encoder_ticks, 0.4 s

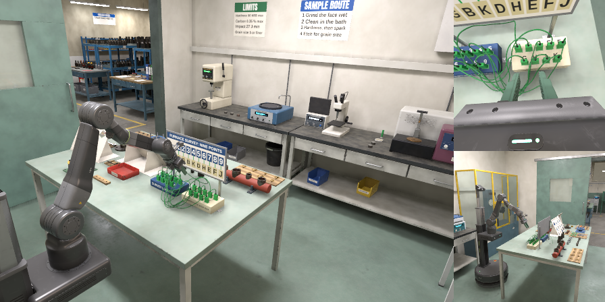R joints -7 35 84 -8 27 13, 696 -1 243, 58 1 -82, 1 -100 0, 34. Torso joints 471. Base. Camera -323 -1086 948, 74 57 -36, 62 -78 4
1968,2444,2999,1956,2351,2191,34,471,0,0,2048

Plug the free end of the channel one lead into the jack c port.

1964,2393,3022,1959,2381,2189,34,471,0,0,2048
